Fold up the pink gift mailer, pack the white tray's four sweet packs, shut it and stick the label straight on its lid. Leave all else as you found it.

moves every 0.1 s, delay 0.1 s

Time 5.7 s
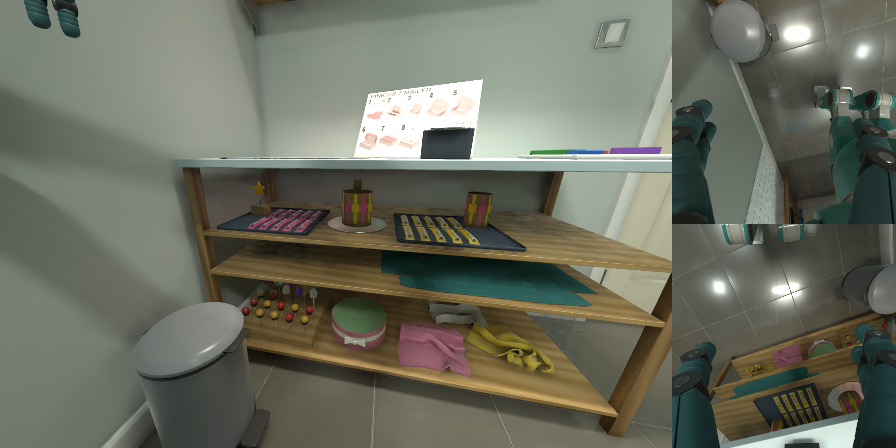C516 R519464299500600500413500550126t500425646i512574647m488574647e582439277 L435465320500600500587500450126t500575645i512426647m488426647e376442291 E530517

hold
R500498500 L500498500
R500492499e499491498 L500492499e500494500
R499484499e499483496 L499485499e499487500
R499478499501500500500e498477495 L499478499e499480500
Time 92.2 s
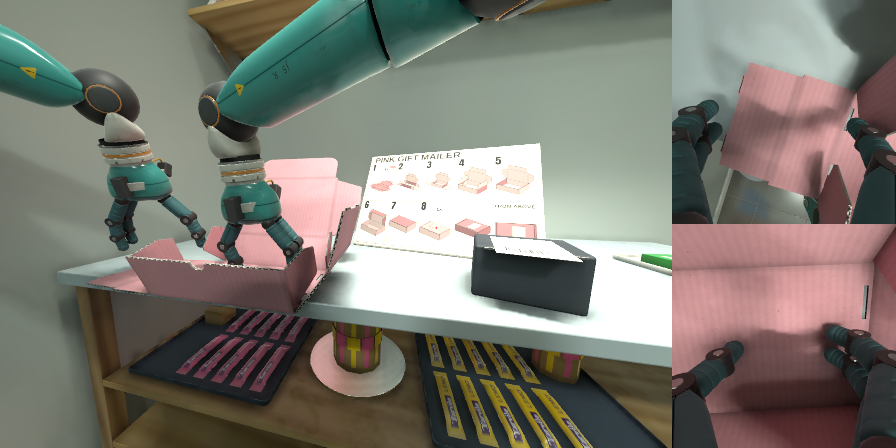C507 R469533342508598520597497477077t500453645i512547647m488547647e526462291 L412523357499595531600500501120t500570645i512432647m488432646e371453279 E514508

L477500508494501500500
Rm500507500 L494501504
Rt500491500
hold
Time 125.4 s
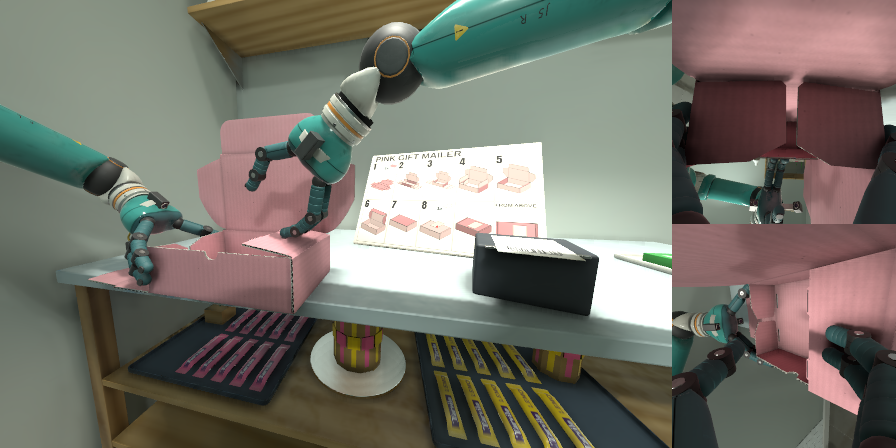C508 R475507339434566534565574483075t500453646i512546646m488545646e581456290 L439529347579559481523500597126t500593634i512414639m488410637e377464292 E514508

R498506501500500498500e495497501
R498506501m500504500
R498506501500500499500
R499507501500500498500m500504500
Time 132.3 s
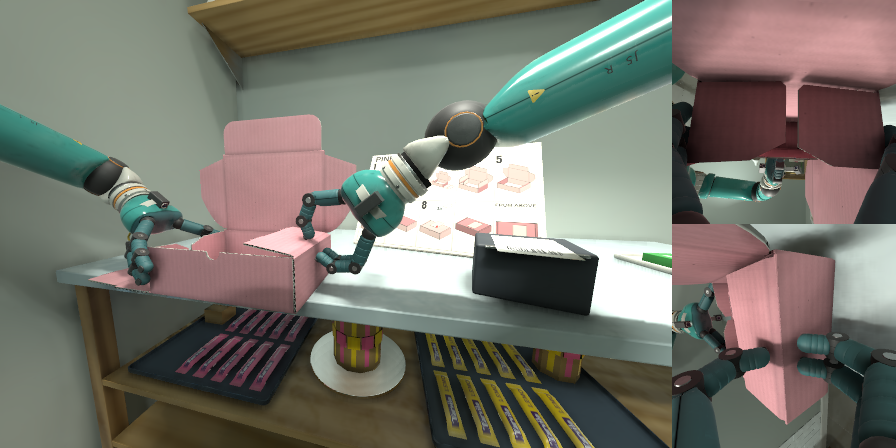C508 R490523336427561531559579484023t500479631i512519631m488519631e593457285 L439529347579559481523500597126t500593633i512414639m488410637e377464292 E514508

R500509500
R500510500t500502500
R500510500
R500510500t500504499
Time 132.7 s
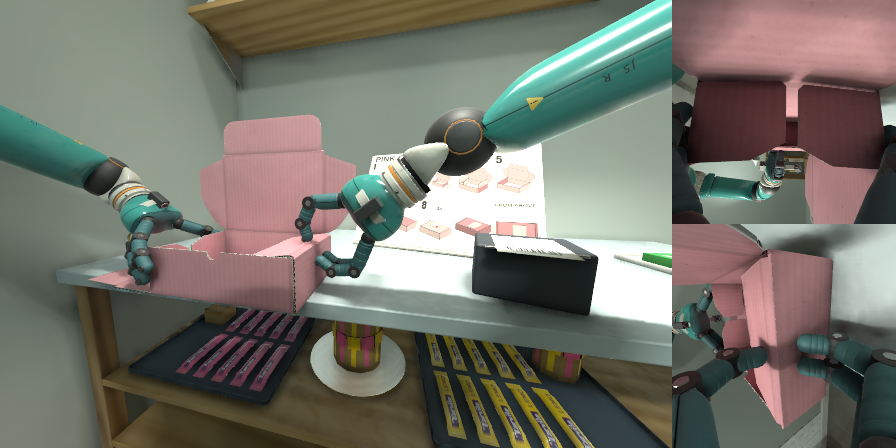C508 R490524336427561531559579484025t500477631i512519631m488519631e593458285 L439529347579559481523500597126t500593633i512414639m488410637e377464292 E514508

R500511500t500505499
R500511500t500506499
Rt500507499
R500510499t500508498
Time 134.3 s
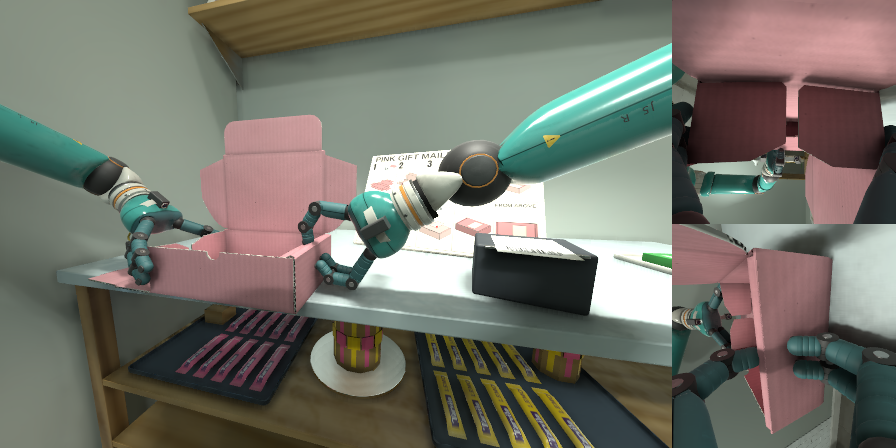C508 R490526336420550533549586488024t500472631i512511627m488514627e596465284 L439529347579559481523500597126t500594633i512414639m488410637e377464292 E514508

R503516499498500499500t500514495i500501501m500499502
R503517499t500520491i500496498m500495499
Rt500526487i500491495m500491497
R502517499
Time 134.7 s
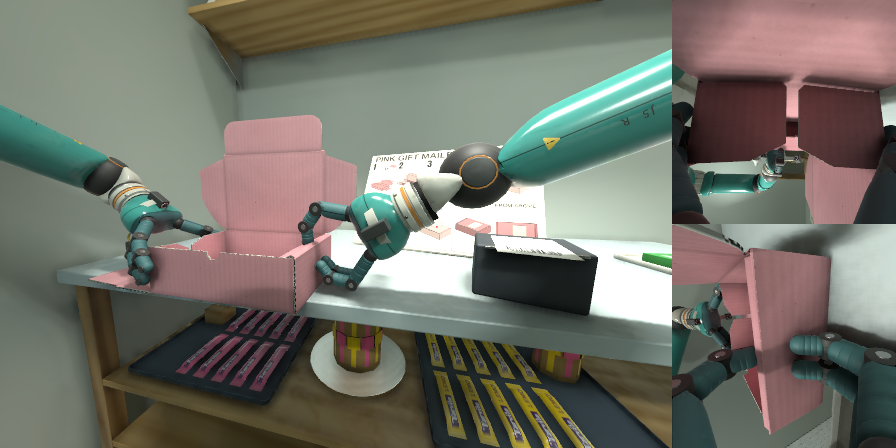C508 R490526336420550533549586488025t500471631i512512628m488513627e597467284 L439529347579559481523500597126t500594633i512414639m488410637e377464292 E514508

hold
R503518499t500524488i500499500m500492498
Rt500520491i500504502m500495500
Rt500516494i500507504m500498502
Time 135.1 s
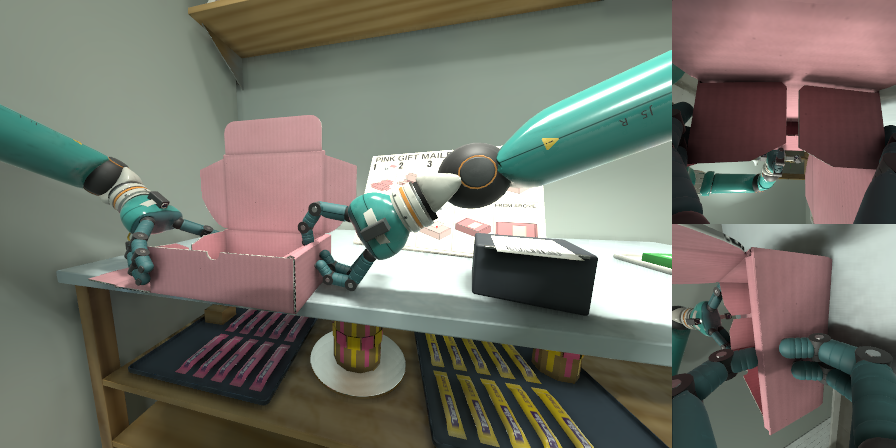C508 R490526336420550533549586489020t500472630i512505624m488513626e597467284 L439529347579559481523500597126t500594633i512414639m488410637e377464292 E514508

Rt500520491i500504502m500496500
Rt500525488i500498500m500492499
Rt500525487i500496498m500492498 Lt500499500
L500501500t500499500m500501500
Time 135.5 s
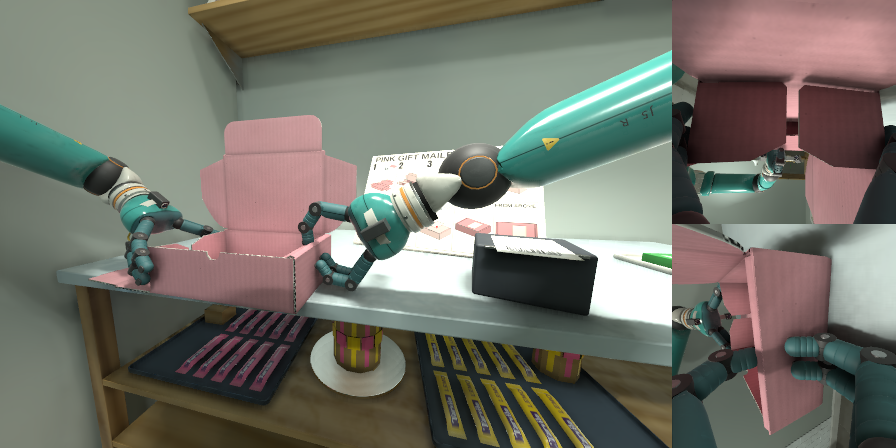C508 R490527336420550533549586488022t500472630i512508626m488513626e597467284 L439529347579559481523500597126t500594633i512414639m488410637e377464292 E514508

Rt500525487i500497499 L500501499t500501499i500498499m500499499
Lt500503498i500497498m500497498
Lt500504497i500495497m500494497
Lt500503497i500496497m500495497
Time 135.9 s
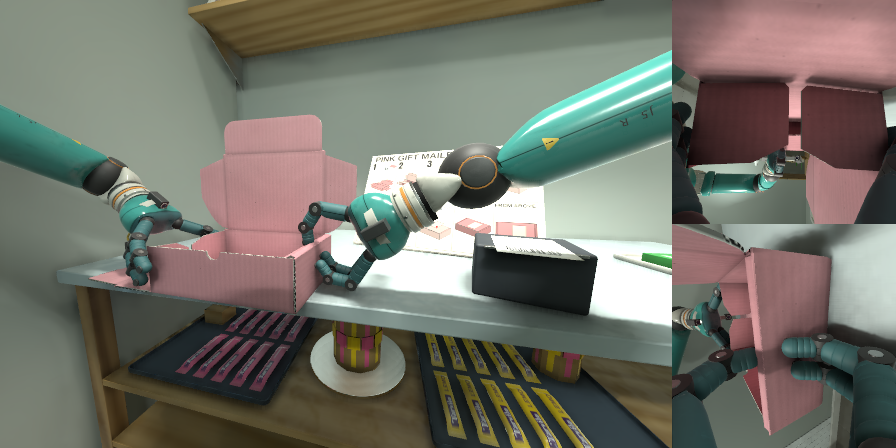C508 R490526336420550533549586489021t500472630i512507625m488513626e597467284 L439529346579559481523500597126t500597630i512411637m488408635e376464292 E514508

Lt500502498
Lt500502499
Lt500501499
hold
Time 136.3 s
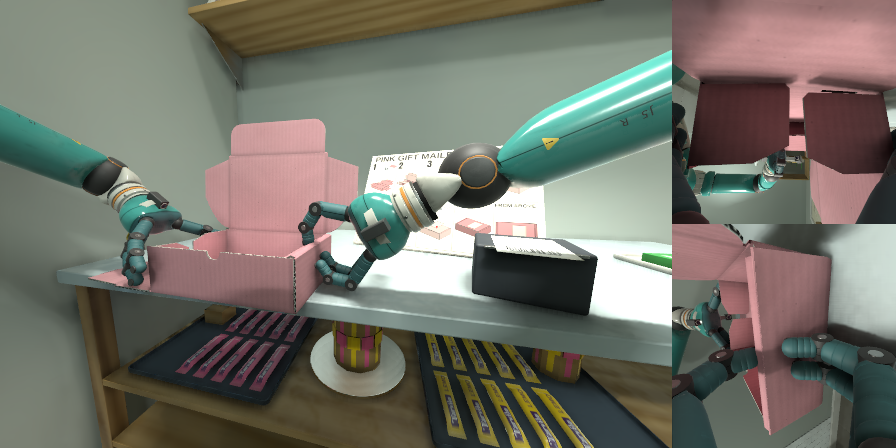C508 R490526336420550533549586489021t500472630i512507625m488513626e597467284 L439529346579559481523500597126t500600628i512408635m488405633e376464292 E514508

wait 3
Lt500499501
L500501502
hold
L500502502
hold
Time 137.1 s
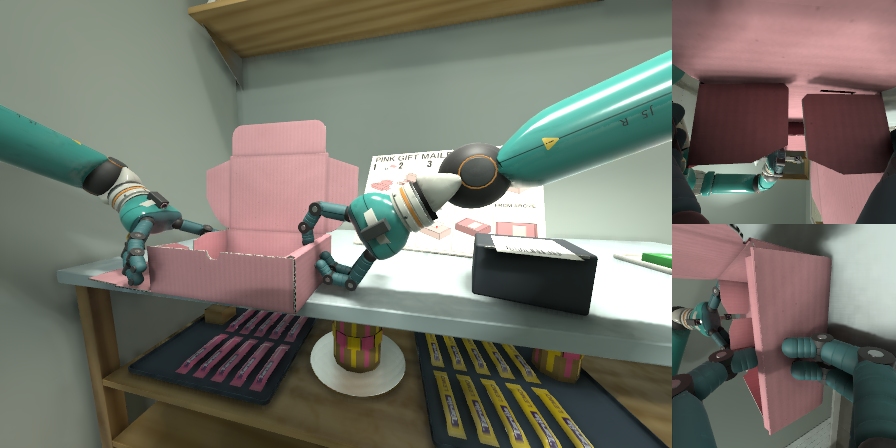C508 R490526336420550533549586488021t500472630i512507625m488513626e597467284 L439529347579559481523500597126t500599628i512408635m488405633e377464292 E514508

hold
Lt500499501i500499499
R500501501500500500500
R501502500498500499500
R502506499 L500500501t500499501
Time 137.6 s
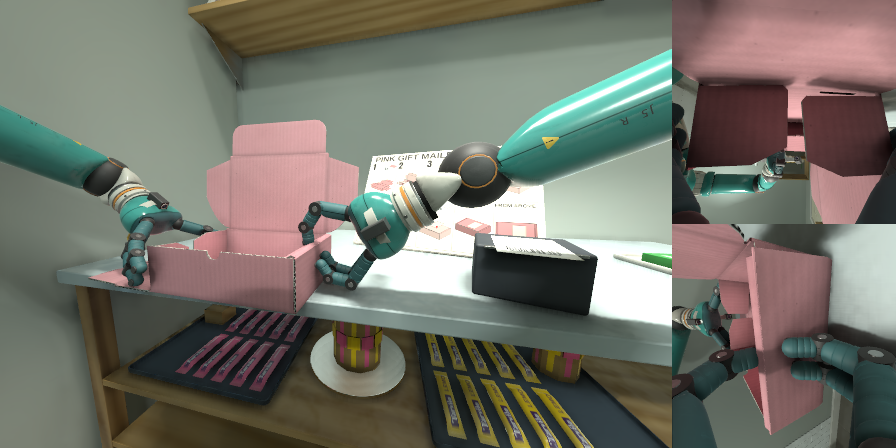C508 R490526336420550533550586489019t500474630i512507625m488513626e597466284 L439529347579559481523500597126t500599629i512408634m488405633e377464292 E514508

R502503499498501500500t500516491i500500501m500496500 Lt500498502i500499500
R502497499t500512494i500503503m500498502
R501497500t500508495i500505503m500501502 Lt500498502
Rt500504497i500505503m500501502 Lt500498501
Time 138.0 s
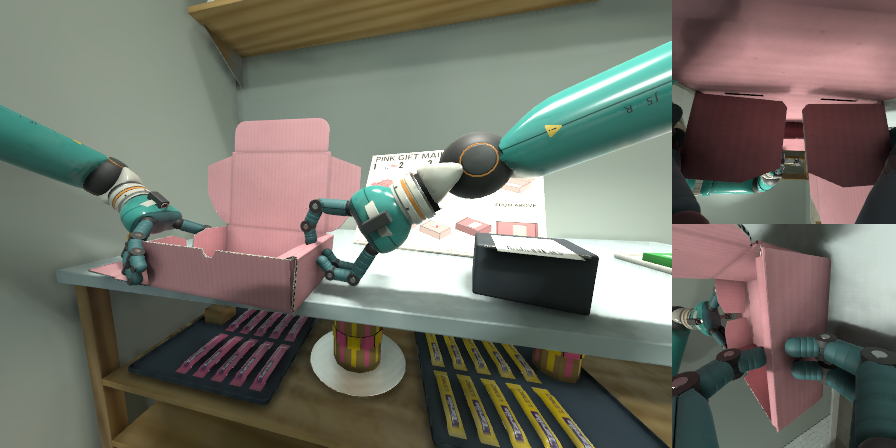C508 R491524335421552532550585487017t500479630i512511627m488515628e598465283 L439529347579559481523500597126t500598630i512407634m488405633e377464292 E514508

R500501501t500501498i500505502m500501501
Rt500501500 Lt500498501
Rt500501500i500503502 Lm500501500
Rt500501500
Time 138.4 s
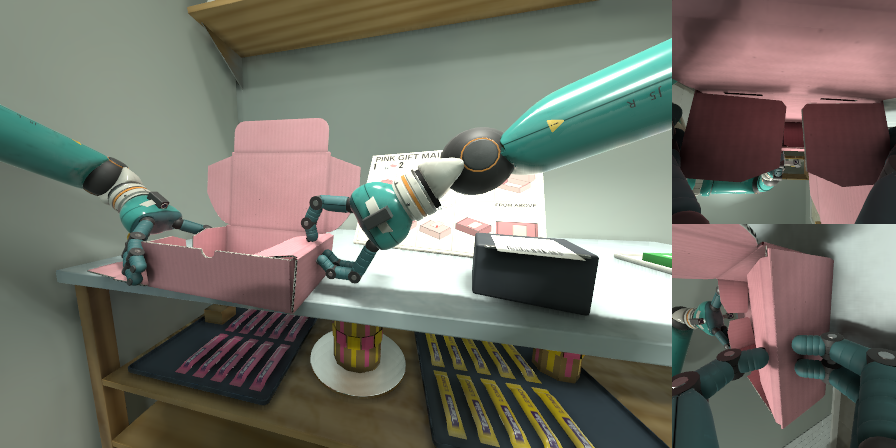C508 R491524335420551532550586487021t500478629i512515629m488516629e598465283 L439529347579559481523500597126t500597630i512407634m488404633e377464292 E514508

Rt500501500i500502501m500501501
hold
hold
R500506501t500503499 Lm500499499
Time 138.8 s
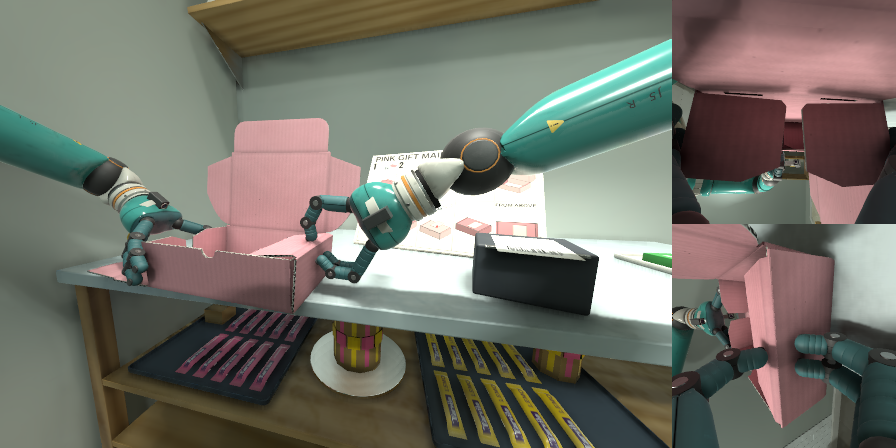C508 R491524335420551532550586487023t500477630i512517630m488517630e598465283 L439529347579559481523500597126t500597630i512407634m488406634e377464292 E514508

R499509501t500504498i500499499m500499500
R499512501 Lm500498499
R500512501
R500511500m500501501 Lt500498502
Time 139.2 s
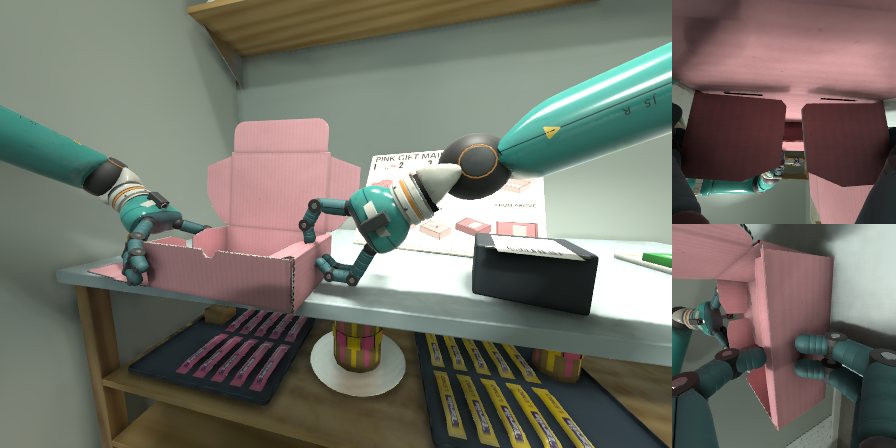C508 R490525336420551532549586487023t500476630i512517629m488515628e597466284 L439529347579559481523500597126t500597630i512407634m488406633e377464292 E514508

R501511500m500502502 Lm500499499
R501512500t500507498
R501512500i500499500
R501512500 Lt500499501
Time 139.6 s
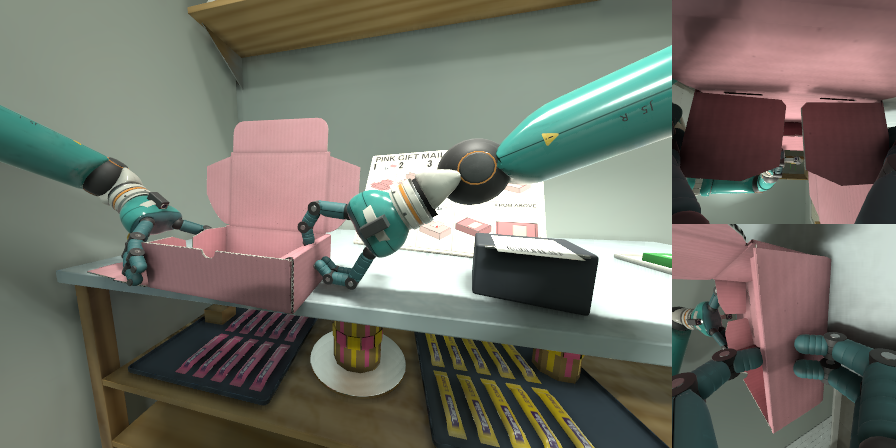C508 R490526336420551532549586487025t500474630i512517629m488515628e596466284 L439529347579559481523500597126t500597631i512407634m488405633e377464292 E514508

R501513500t500509497i500498500
R501513500m500501502
R501513500m500499501
R501514500
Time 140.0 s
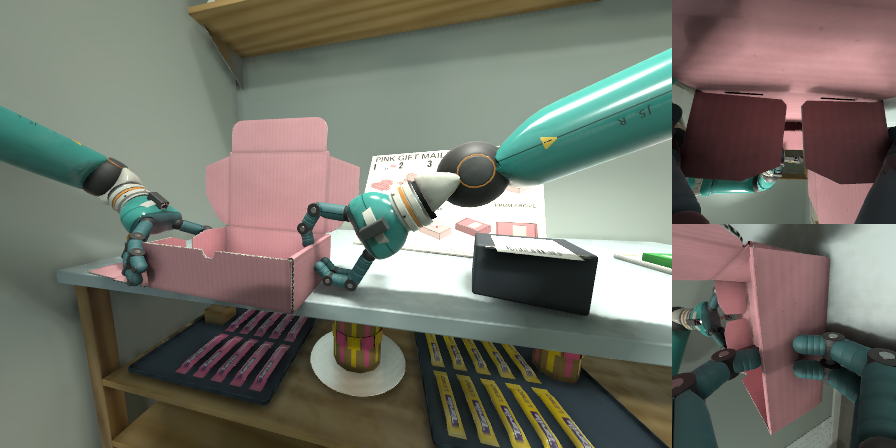C508 R490527336420550532549586487024t500474630i512515629m488515627e596467284 L439529347579559481523500597126t500597631i512407634m488405633e377464292 E514508

Rt500511497i500498499m500499501
hold
Rt500513496m500499501
hold
R502513500
Lt500499500
Lm500498498
